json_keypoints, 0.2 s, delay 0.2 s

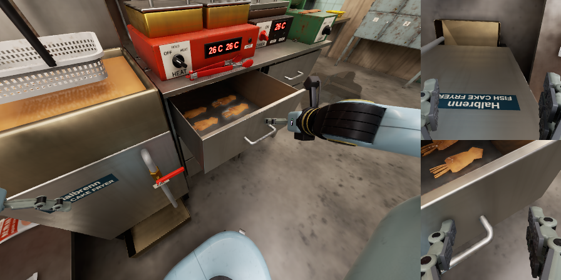R 312 -438 131, 66 -39 -64, -50 -87 1, 80. L 401 243 95, -1 1 -100, 0 100 1, 104. Camera 140 -43 445, 55 -36 -75, -55 -83 0
{"right": {"points": [232.8, -391.3, 208.0, 337.2, -394.6, 130.6, 287.2, -481.0, 131.3]}, "left": {"points": [401.9, 242.3, 214.7, 401.3, 305.0, 95.1, 401.2, 181.0, 94.4]}}

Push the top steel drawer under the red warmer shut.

{"right": {"points": [321.9, -392.6, 208.8, 426.4, -395.1, 131.7, 376.7, -481.5, 131.5]}, "left": {"points": [402.6, 242.4, 214.3, 401.8, 305.0, 94.7, 401.8, 181.1, 94.0]}}
